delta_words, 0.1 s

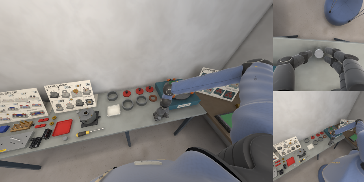R 225 823 429, 0 100 0, -98 0 -22, 37, tips 0 -31 176, 15 29 178, -15 29 178. Base. Head -12 46. Camera 856, 0 72 69, 100 0 0

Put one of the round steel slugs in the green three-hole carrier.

R down 4 tipaway 0t500500501i500500500m500500500 E501500
